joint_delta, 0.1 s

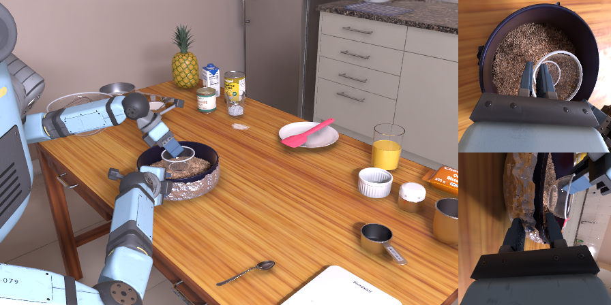R joints 55 -20 -98 79 -155 33 -50, 319 426 814, 11 88 -47, 9 46 88, 39. L joints -44 38 44 132 50 -69 -151, 329 579 837, 57 8 -82, 40 -90 19, 10. Torso joints 219. Camera 607 -621 1461, -9 88 -46, 100 9 -2

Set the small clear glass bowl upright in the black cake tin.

R500500500500500500500496 L500496489494492511497490
